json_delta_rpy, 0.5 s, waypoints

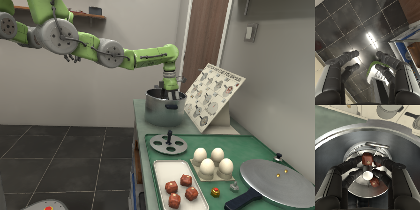R 620 -266 71, 13 -6 -99, -37 -93 1, 25, tips 18 -20 147, 18 21 147, -18 19 146, -18 -19 146. L 465 436 193, 19 7 -98, 33 -94 0, 40, tips 18 28 147, 18 -28 146, -18 -28 146, -18 28 146. Base. Camera -147 -869 409, 70 63 -33, 69 -72 10

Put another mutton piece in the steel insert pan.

{"right": {"position": {"x": 0.1, "y": 1.2, "z": -18.4}, "rotation": {"roll": 0.1, "pitch": -0.4, "yaw": 0.0}, "grip": 0.18, "thumb": {"thumb_x": 0.0, "thumb_y": 1.0, "thumb_z": 0.0}, "index": {"index_x": 0.0, "index_y": -1.3, "index_z": -0.1}, "middle": {"middle_x": 0.0, "middle_y": -0.4, "middle_z": -0.1}, "ring": {"ring_x": 0.0, "ring_y": 0.8, "ring_z": -0.3}}, "left": {"position": {"x": 0.0, "y": 0.1, "z": -0.1}, "rotation": {"roll": 0.1, "pitch": 0.1, "yaw": 0.0}, "thumb": {"thumb_x": 0.0, "thumb_y": 0.2, "thumb_z": 0.0}, "index": {"index_x": 0.0, "index_y": -0.3, "index_z": 0.1}, "middle": {"middle_x": 0.0, "middle_y": -0.3, "middle_z": 0.1}, "ring": {"ring_x": 0.0, "ring_y": 0.3, "ring_z": 0.1}}}
